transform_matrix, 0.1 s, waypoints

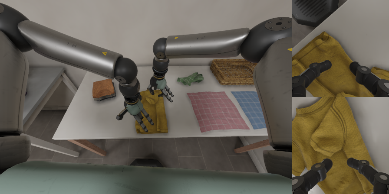R 549 -46 105, 1 1 -100, -33 -94 -1, 24, tips 0 -23 145, 23 98 133, 0 19 145, -23 101 131. L 389 75 107, 0 0 -100, 62 78 0, 30, tips 0 25 145, 23 -103 129, 0 -23 146, -23 -102 129. Base. Camera 131 3 612, 61 3 -79, 4 -100 0
right matrix: 0.945 -0.328 0.005 0.549 -0.328 -0.945 0.009 -0.046 0.002 -0.010 -1.000 0.105; gripper: 0.024; thumb: 0.000 -0.023 0.145; index: 0.023 0.098 0.133; middle: 0.000 0.019 0.145; ring: -0.023 0.101 0.131
left matrix: -0.782 0.623 0.005 0.389 0.623 0.782 0.002 0.075 -0.002 0.005 -1.000 0.107; gripper: 0.030; thumb: 0.000 0.025 0.145; index: 0.023 -0.103 0.129; middle: 0.000 -0.023 0.146; ring: -0.023 -0.102 0.129
base: 0.000 0.000 0.000

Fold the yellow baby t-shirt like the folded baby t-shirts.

right matrix: 0.881 -0.473 0.001 0.540 -0.473 -0.881 0.010 -0.076 -0.004 -0.009 -1.000 0.105; gripper: 0.030; thumb: 0.000 -0.025 0.145; index: 0.023 0.103 0.128; middle: 0.000 0.023 0.146; ring: -0.023 0.103 0.129
left matrix: -0.695 0.719 0.004 0.397 0.719 0.695 0.005 0.115 0.001 0.007 -1.000 0.117
